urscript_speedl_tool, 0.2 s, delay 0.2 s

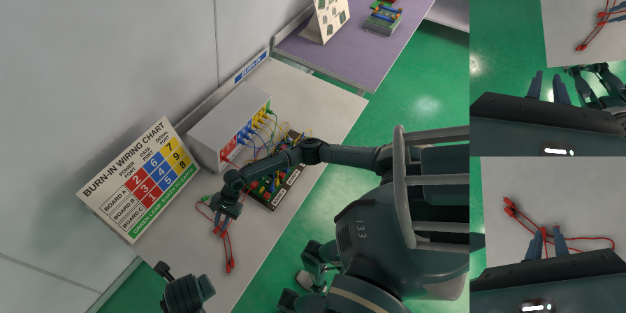R -47 984 364, -24 87 -44, -88 -1 47, 22. L -100 762 85, -5 100 7, 82 0 57, 22. Base. Camera 1055, 1 82 57, 100 -1 0

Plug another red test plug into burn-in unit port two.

speedl(in_tool([-0.031, -0.023, 0.085, 0.15, -0.24, 0.16]), a=5) # right
rq_move(204) # right
speedl(in_tool([0.000, 0.000, 0.000, 0.00, 0.00, 0.00]), a=5) # left
rq_move(204) # left
set_base([0.000, 0.000, 0.00])
